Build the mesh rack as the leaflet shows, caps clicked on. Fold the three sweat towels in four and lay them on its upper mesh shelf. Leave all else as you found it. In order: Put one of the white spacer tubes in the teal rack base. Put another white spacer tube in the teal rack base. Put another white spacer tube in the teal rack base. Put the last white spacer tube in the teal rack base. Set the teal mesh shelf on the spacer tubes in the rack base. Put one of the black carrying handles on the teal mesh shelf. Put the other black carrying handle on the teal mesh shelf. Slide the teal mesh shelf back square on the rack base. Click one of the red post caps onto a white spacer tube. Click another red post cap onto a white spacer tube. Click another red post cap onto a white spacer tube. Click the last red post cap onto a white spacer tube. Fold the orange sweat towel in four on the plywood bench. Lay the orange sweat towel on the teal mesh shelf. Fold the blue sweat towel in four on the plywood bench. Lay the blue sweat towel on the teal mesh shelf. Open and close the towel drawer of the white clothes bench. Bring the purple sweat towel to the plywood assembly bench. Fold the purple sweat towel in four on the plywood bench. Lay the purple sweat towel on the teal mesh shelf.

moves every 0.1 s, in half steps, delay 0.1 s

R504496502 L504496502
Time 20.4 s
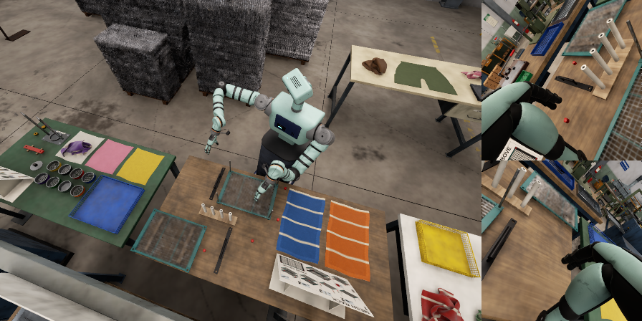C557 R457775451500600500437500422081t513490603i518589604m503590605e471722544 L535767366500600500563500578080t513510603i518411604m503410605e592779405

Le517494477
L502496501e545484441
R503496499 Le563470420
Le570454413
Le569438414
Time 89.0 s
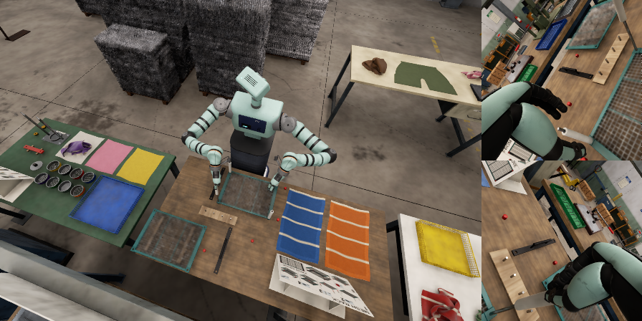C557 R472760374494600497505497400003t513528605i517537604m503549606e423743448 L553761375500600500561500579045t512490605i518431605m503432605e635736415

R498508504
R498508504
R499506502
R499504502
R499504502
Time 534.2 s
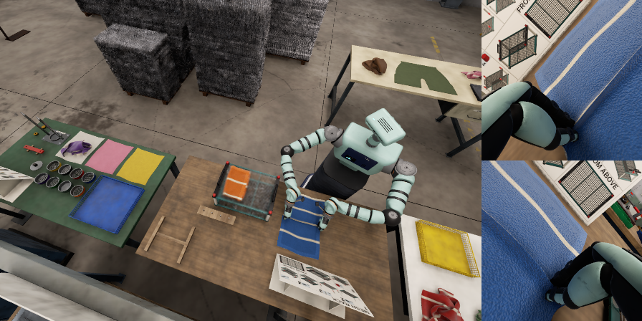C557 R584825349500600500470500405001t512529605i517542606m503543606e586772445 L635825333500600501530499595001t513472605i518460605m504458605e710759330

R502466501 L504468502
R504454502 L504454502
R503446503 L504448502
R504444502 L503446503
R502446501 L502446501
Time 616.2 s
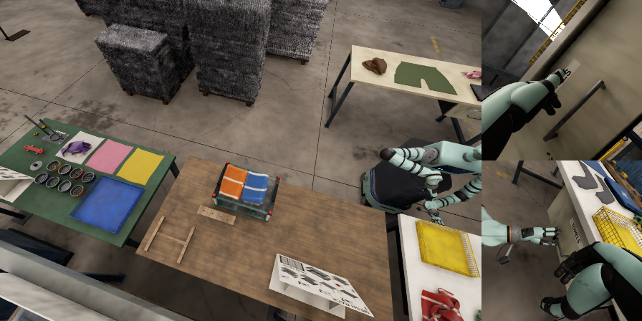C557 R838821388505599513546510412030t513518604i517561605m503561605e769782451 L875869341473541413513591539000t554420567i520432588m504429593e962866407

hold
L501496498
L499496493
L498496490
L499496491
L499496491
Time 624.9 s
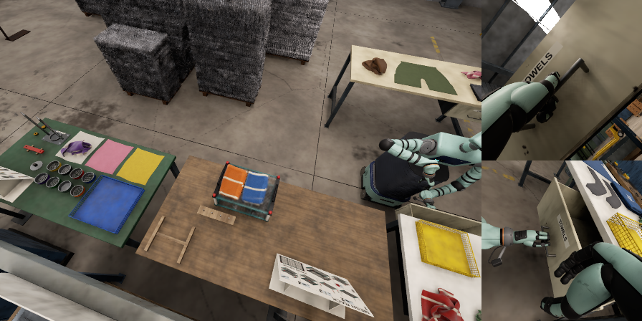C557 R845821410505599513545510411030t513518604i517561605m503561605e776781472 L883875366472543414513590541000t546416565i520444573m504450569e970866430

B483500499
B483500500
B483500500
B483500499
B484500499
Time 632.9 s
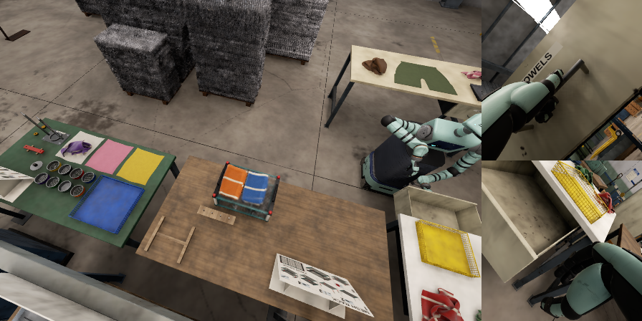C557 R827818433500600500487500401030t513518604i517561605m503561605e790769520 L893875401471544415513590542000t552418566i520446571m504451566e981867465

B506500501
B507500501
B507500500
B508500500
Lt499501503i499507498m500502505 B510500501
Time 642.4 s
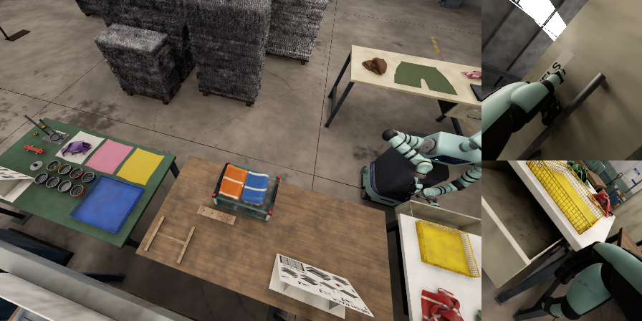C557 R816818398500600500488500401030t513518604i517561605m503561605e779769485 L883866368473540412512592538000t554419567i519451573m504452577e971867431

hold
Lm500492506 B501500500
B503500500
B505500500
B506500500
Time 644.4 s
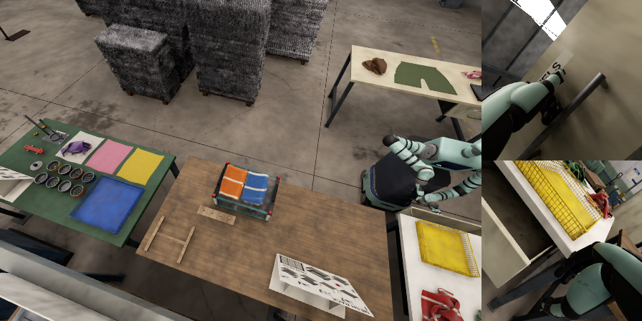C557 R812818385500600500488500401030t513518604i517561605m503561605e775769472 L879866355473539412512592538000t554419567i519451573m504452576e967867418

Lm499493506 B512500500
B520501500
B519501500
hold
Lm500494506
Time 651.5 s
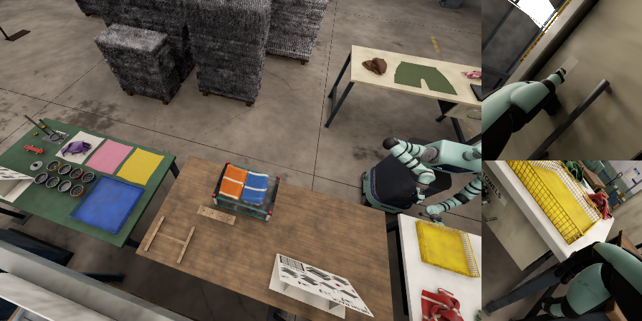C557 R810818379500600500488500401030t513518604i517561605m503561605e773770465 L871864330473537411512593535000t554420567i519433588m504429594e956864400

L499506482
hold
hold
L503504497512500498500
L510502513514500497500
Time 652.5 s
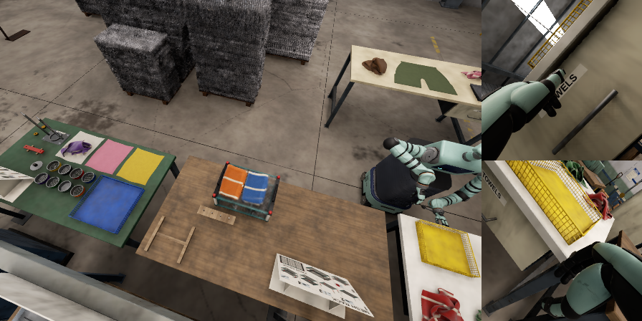C557 R810818379500600500488500401030t513518604i517561605m503561605e773769465 L876862343471551419518586548000t554420567i519433588m504430594e964866408

L515484511516522489500
L514484504515524491500
L514482504515524491500
L514482504513524490500
L512482503513524490500
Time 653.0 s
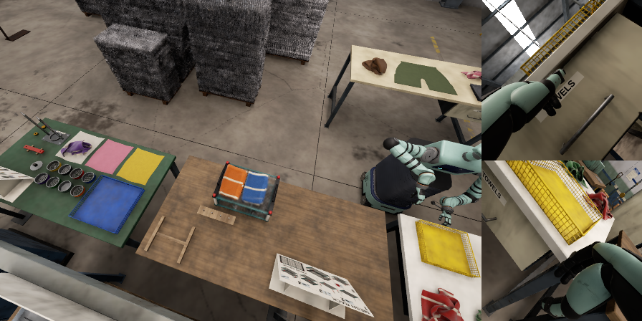C557 R810818379500600500488500401030t513518604i517561605m503561605e773769465 L880859347461565435538576554000t554420567i519433588m504429594e976863404

L512484503516524489500
L512484503516524489500
L512482503513524490500e537452433
L512482503513524490500e538444432
L512484503516524489500e533442438
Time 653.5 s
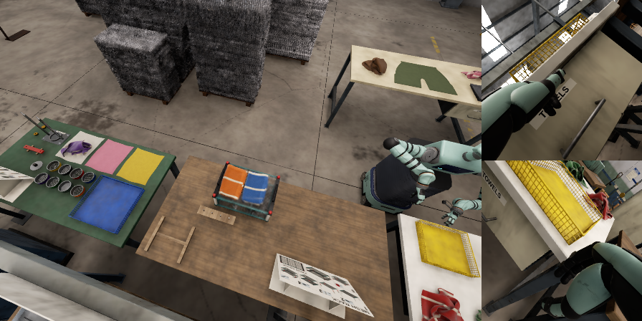C557 R810818379500600500488500401030t513518604i517561605m503561605e773769465 L882855348455577454557564551000t554420567i519433588m504429594e987853389

L512484503516524489500
L512482503516524489500
L513480501514524488500
L516472498513524486500
L519462495513522484500
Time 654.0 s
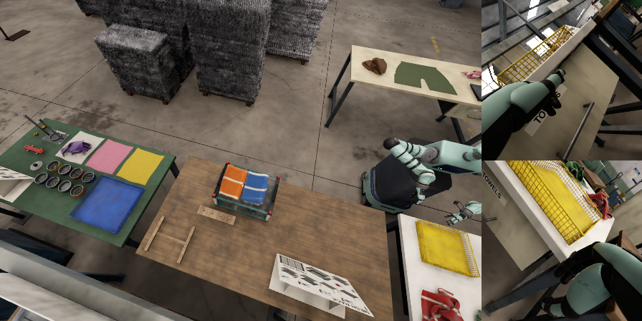C557 R810818379500600500488500401030t513518604i517561605m503561605e773769465 L885851349457587475575550544000t554420567i519433588m504429594e995836373

L523452492512520481500
L528444490509518478500
L529440488509518478500
L529438488510518476500
L529438488508516475500
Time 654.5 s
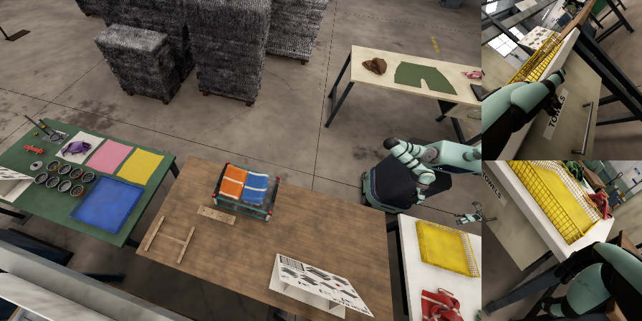C557 R810818379500600500488500401030t513518604i517561605m503561605e773769465 L893838346472595491590530532000t554420567i519433588m504429594e999805360

L529438488508516477500
L528440490509516478500
L528442490509516478500
L525448493509516480500
L519458495507512483500
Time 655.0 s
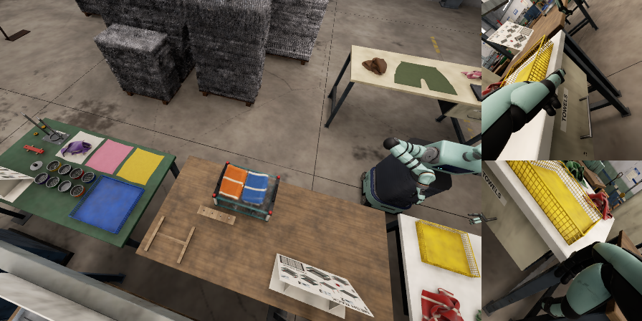C557 R810818379500600500488500401030t513518604i517561605m503561605e773769465 L901822343492600500598507519000t554420567i519433588m504429594e999785359

L514470497505508489500
L509480499503506493500
hold
hold
hold
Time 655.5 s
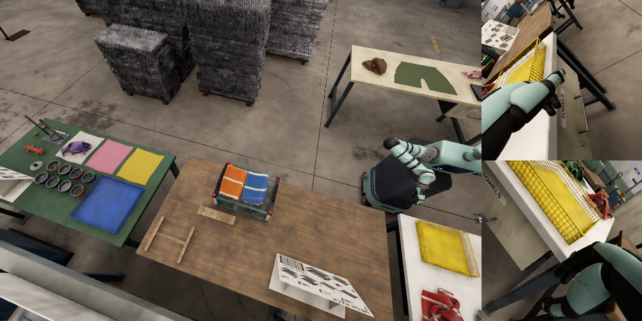C557 R810818379500600500488500401030t513518604i517561605m503561605e773769465 L904816342500600504599499513000t554420567i519433588m504429594e998781358

hold
L501496503
hold
L499496502
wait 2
L502498501
hold
Lt502502502i500499502
Lt510517511i500495509m500497502
Lt506543527i499487515m500494505
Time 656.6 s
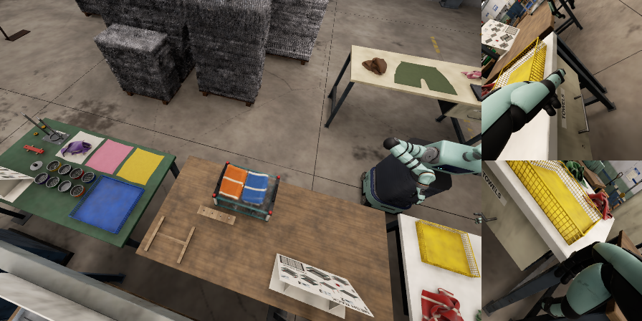C557 R810818379500600500488500401030t513518604i517561605m503561605e773769465 L904816342500600504599499513000t554420567i519432589m504429594e998781358

Lt483566535i499485514m500485510
Lt452573526i499488507m500485509
Lt457553512m500491505
Lt469530500i499496499m500495502
hold
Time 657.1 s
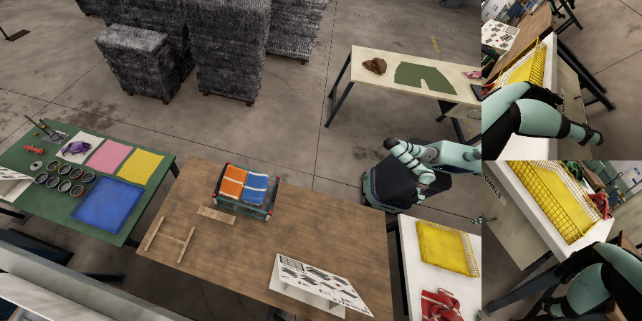C557 R810818379500600500488500401030t513518604i517561605m503561605e773769465 L904816342500600504599499513072t526498606i518414605m504413605e998781358

Lt493505498
Lt497502499
R501494503 L501492503
R501482503e497500497 L501482503e496492500
R500470504e497492497 L501470503498500499500e496480505
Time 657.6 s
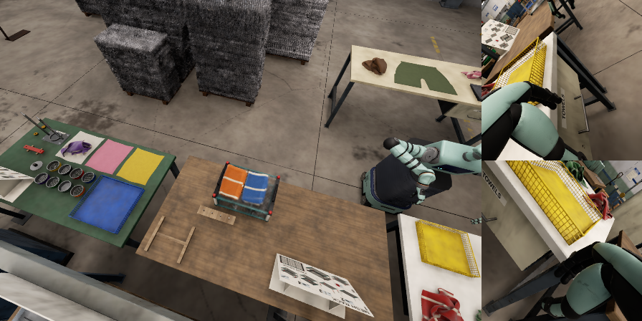C557 R810818379500600500488500401030t513518604i517561605m503561605e773769465 L904816342500600504599499513080t513510603i517411604m504410605e998780358

R502460505497500501500e494486498 L502460505e496470509
R502452505e495484496 L502452505497500501500e495464511
R500446504e496482494 L502448505e493462510
R501452503e498482495 L502452501e493462510
R502458501e498480495 L500456500e493462510
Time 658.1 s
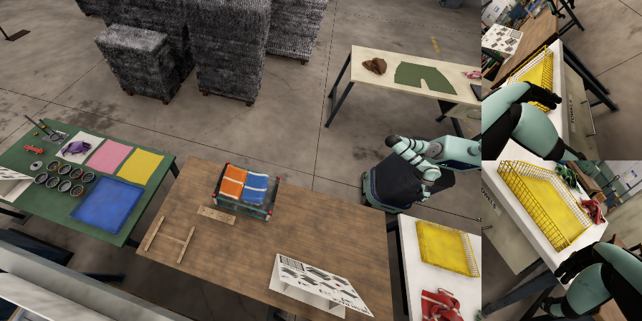C557 R810806379500600498488498401030t513518604i517561605m503561605e773763466 L904804343500600502599500513080t513510603i517411604m504410605e998771361

R500460500e500478496 L502462501e493464510
R501460503e502478496 L502462501e493464510
R501460503e502476496 L501460503e493464510
R502458501e503472497 L501458503e493462510
R502460501e503474497 L501460503e493464510
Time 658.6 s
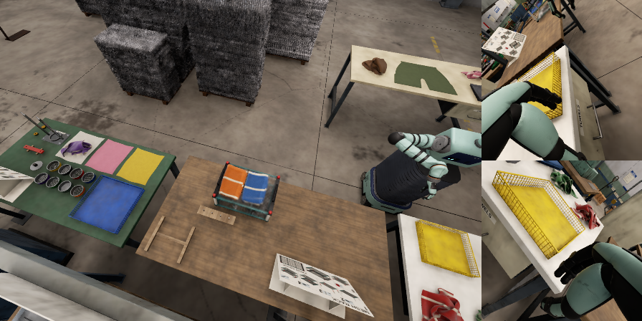C557 R810795379500600499488499401030t513518604i517561605m503561605e773755466 L904793343500600502599500513080t513510603i517411604m504410605e997760364

R502460501e503474497 L502460501e493464510
R499458502e505470498 L500458500e492462509
R501462503e504470500 L502462501e492464509
R502460501e505470498 L502460501e492464509
R502458501e505468498 L502460501e492462509
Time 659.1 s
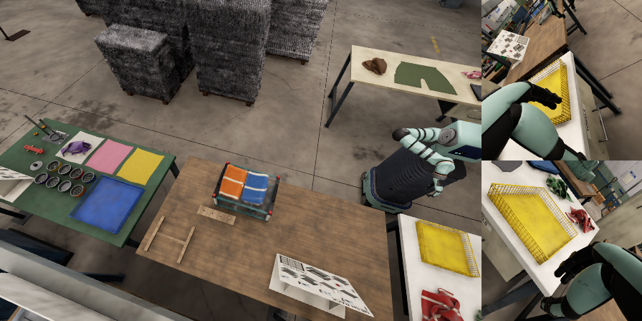C557 R810784379500600499488499401030t513518604i517561605m503561605e775746467 L904782343500600502599499513080t513510603i517411604m504410605e995749367

R502458501e505468498 L502460501e492464509
R500458500e505466498 L500458500500500500500e490464509
R500458500e505464498 L500458500e490462509
R500460500500500500500e505466498 L501460503e492464508
R502466501e505470498 L502466501500500500500e492470508
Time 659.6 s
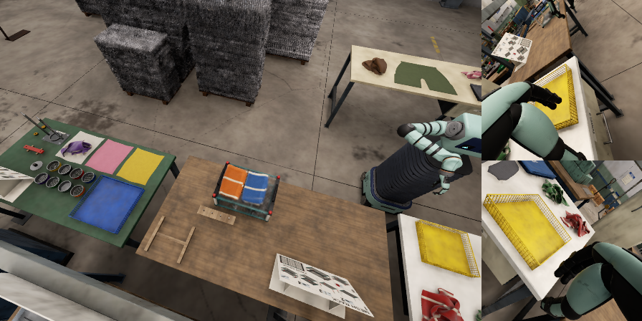C557 R810773379500600499488499401030t513518604i517561605m503561605e776735467 L904771342500600503599499513080t513510603i517411604m504410605e994737370

R502476501e505474498 L500476500e491476507
R502486501502500501500e505484498 L500486500e492486503
Le496502500
L502498501502500501500
hold
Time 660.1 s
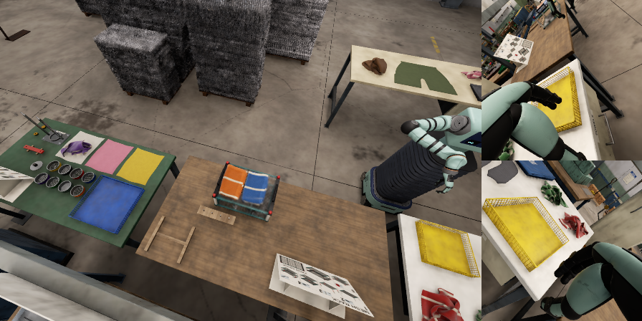C557 R810768379500600500488500401030t513518604i517561605m503561605e777729467 L904767342500600503599499513080t513510603i517411604m504410605e993732372

hold
hold
hold
hold
hold
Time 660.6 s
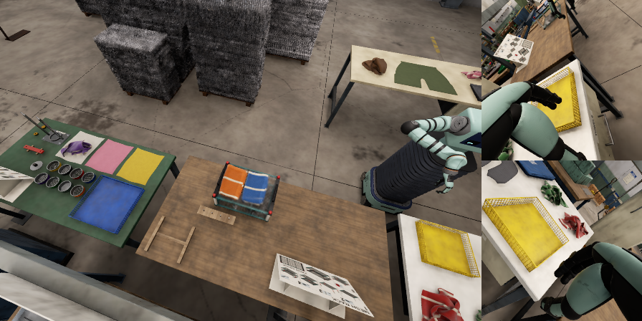C557 R810768379500600500488500401030t513518604i517561605m503561605e777729467 L904766342500600504599499513080t513510603i517411604m504410605e993733372

hold
hold
R501496503
hold
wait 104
B500498500
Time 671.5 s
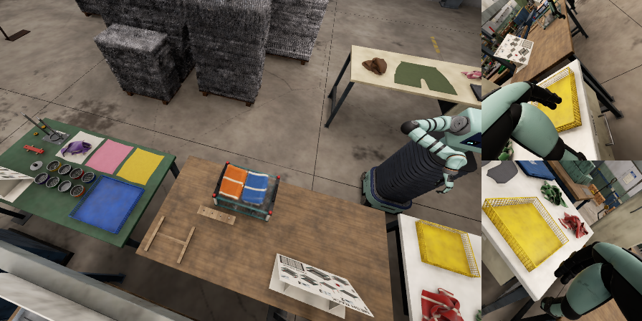C557 R810768379500600500488500401030t513518604i517561605m503561605e777729467 L904766342500600504599499513080t513510603i517411604m504410605e993733372

B500495500
B500491500
B500487500
B501484500
B501481501
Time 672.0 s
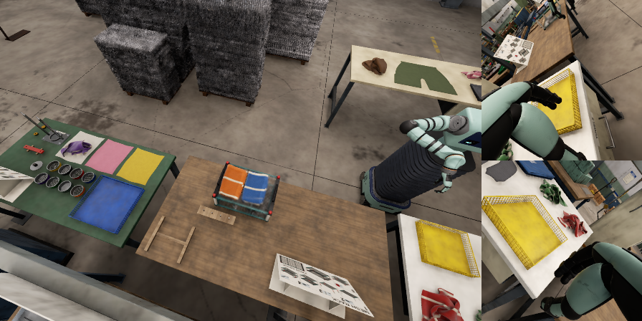C557 R807768380499600500488500401030t513518604i517561605m503561605e774729468 L901766343500600504599500513080t513510603i517411604m504410605e989733373

B501478501
B501474500
B501471500
B500468501
B501464501
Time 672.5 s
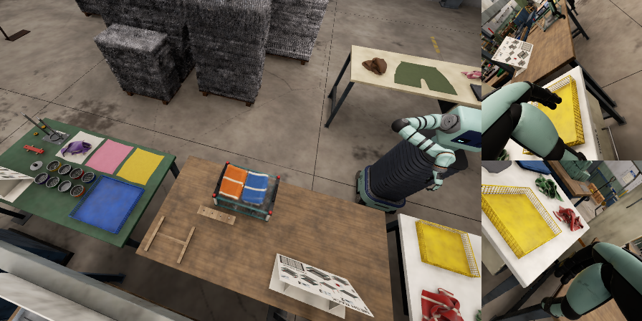C557 R795768383500600500488500401030t513518604i517561605m503561605e761729472 L888766346500600504599499513080t513510603i517411604m504410605e977733377

B501461500
B501459500
B501456501
B502453501
B502450500
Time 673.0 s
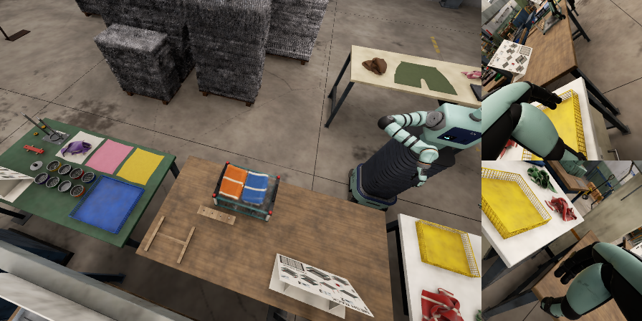C557 R773768389500600500488500401030t513518604i517561605m503561605e740729478 L867766353500600504599499513080t513510603i517411604m504410605e956733383

B501448500
B501445501
B502443501
B502441501
B502439501
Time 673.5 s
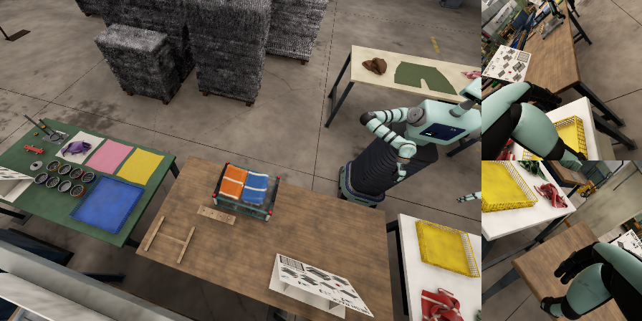C557 R745768397500600500488500401030t513518604i517561605m503561605e711729486 L839766361500600504599499514080t513510603i517411604m504410605e927733392

B502437501
B502435501
B502433501
B502432501
B502431501
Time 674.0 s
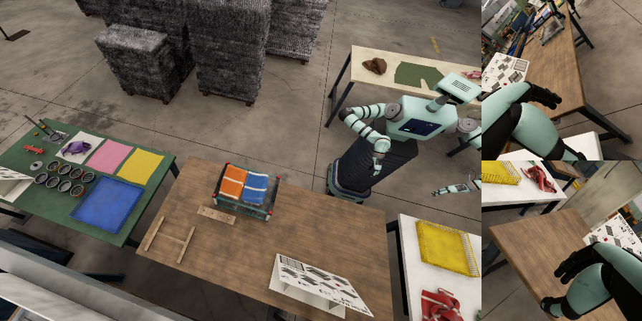C557 R711768406500600500489500401030t513518604i517561605m503561605e677729495 L805766371500600504599499514080t513510603i517411604m504410605e893733402

B502429501
B502428501
B502427501
B502427501
B502426501
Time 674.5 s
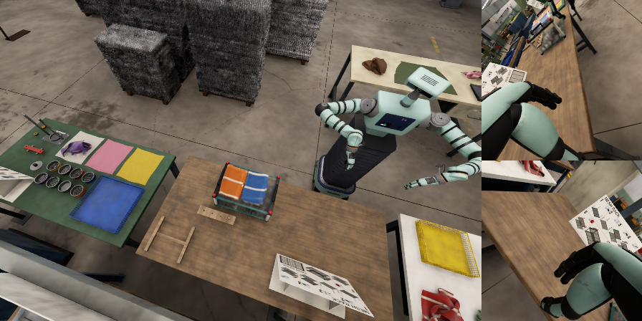C557 R673768417500600500489500401030t513518604i517561605m503561605e639729505 L767766381500600504599499514080t513510603i517411604m504410605e855733413

B502426501
B502426501
B502426501
B502425501
B502426501
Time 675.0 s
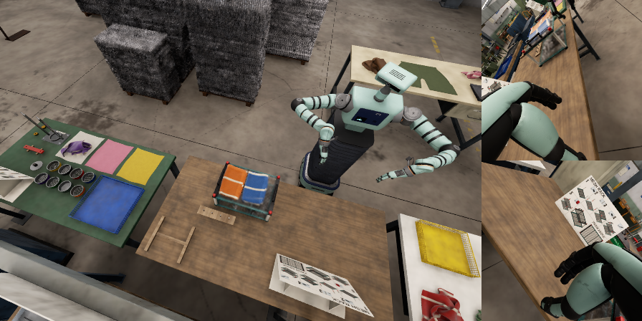C557 R633768428500600500490500401030t513518604i517561605m503561605e599729516 L728766393500600504599499515080t513510603i517411604m504410605e816733424

B502427501
B503427501
B503427501
B502429501
B502430501
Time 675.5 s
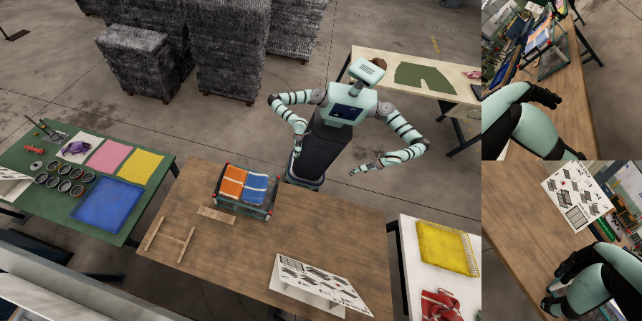C557 R594768438500600500490500400030t513518604i517561605m503561605e559729526 L688766403500600504599499515080t513510603i517411604m504410605e776733435

B502431501
B502432501
B502434501
B502436501
B502437501
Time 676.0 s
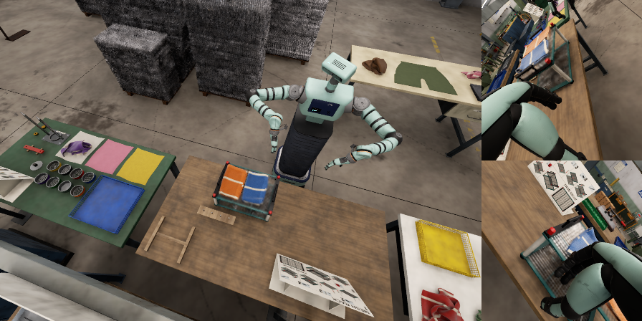C557 R557768448500600500490500400030t513518604i517561605m503561605e522729535 L651766413500600504599499515080t513510603i517411604m504410605e740733446

B501439501
B501442501
B502444501
B502446501
B501448501
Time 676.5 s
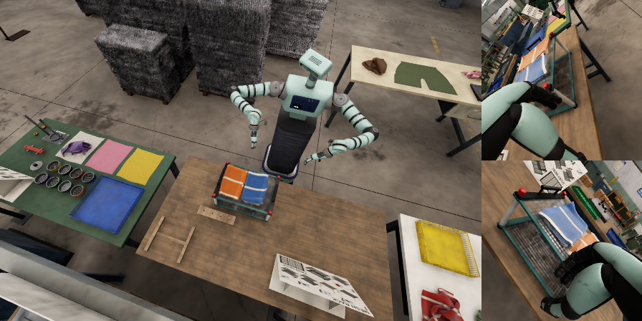C557 R525768456500600500491500400030t513518604i517561605m503561605e489729543 L620766422500600504599499516080t513510603i517411604m504410605e708733455

B501451500
B502454500
B502457501
R504496500500500500500 B501459501
B501462500
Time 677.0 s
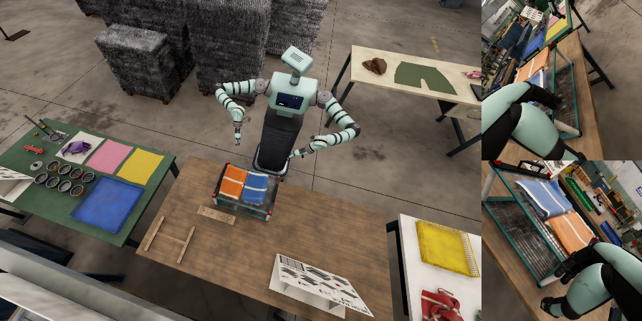C557 R499768462500600500491500400030t513518604i517561605m503561605e463729550 L594766429500600504599499516080t513510603i517411604m504410605e682733461

B501465500
B501469501
B501472501
B500475500
B500478500
